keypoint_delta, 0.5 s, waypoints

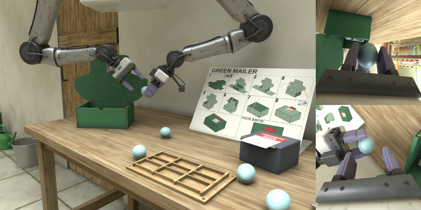R -92 88 1002, 70 71 -6, -71 71 6, 58. L -34 127 997, -61 79 6, -11 -1 -99, 41. Base. Camera 291, 0 18 98, 100 0 0

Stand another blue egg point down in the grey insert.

R500500499 L492500502501500504498499495 B500500500
